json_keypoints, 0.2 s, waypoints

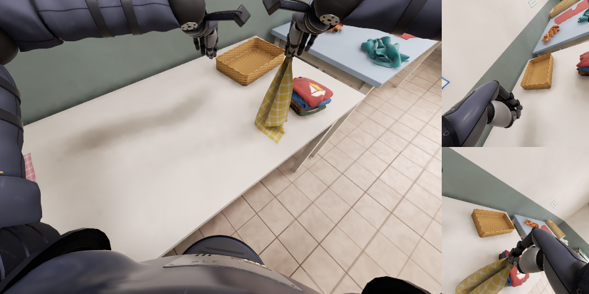R 639 -111 298, 24 0 -97, 97 0 24, 0, tips 16 41 124, 21 47 125, 8 49 126, -13 47 122, -28 49 109. L 641 111 275, 24 0 -97, -97 0 -24, 0, tips 14 -42 123, 22 -50 125, 4 -50 125, -13 -51 122, -28 -53 109. Base. Head 8 56. Camera 121 10 556, 55 8 -83, 14 -99 0
{"right": {"points": [610.3, -110.6, 414.0, 629.6, -110.5, 295.2, 649.0, -110.6, 300.0], "thumb": [15.6, 40.9, 124.3], "index": [21.5, 47.1, 124.6], "middle": [7.9, 48.6, 126.3], "ring": [-12.6, 47.0, 121.6], "little": [-27.8, 48.6, 109.0]}, "left": {"points": [611.4, 111.4, 391.5, 631.1, 111.2, 272.7, 650.4, 111.1, 277.6], "thumb": [13.6, -42.0, 123.0], "index": [22.0, -50.1, 125.5], "middle": [3.6, -49.6, 125.2], "ring": [-12.9, -51.2, 121.7], "little": [-27.9, -53.1, 109.3]}, "base": [0.0, 0.0, 0.000], "head": [0.141, 0.976]}

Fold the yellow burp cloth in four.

{"right": {"points": [610.2, -110.5, 414.1, 629.5, -110.4, 295.3, 648.9, -110.5, 300.1], "thumb": [19.7, 73.9, 107.1], "index": [18.5, 29.3, 115.6], "middle": [4.7, 37.3, 119.7], "ring": [-12.6, 47.5, 121.6]}, "left": {"points": [611.4, 111.3, 391.5, 631.0, 111.1, 272.7, 650.4, 111.0, 277.6], "thumb": [14.2, -44.1, 122.9], "index": [21.9, -49.2, 125.3], "middle": [3.7, -49.9, 125.9], "little": [-27.9, -53.4, 109.4]}, "base": [0.1, 0.0, -0.001]}
